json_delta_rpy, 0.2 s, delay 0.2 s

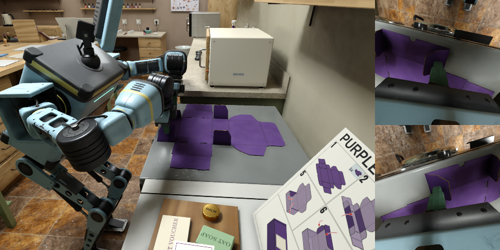R 468 -84 48, -1 29 -96, -7 96 29, 0. L 455 112 46, 3 -28 -96, -6 96 -28, 0. Base. Camera 683 -837 491, -15 87 -48, 98 17 0

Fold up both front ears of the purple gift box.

{"right": {"position": {"x": 0.4, "y": 5.5, "z": -10.4}, "rotation": {"roll": -1.2, "pitch": 0.0, "yaw": 0.0}}, "left": {"position": {"x": 0.1, "y": -4.2, "z": -8.9}, "rotation": {"roll": 1.2, "pitch": 0.1, "yaw": 0.0}}}
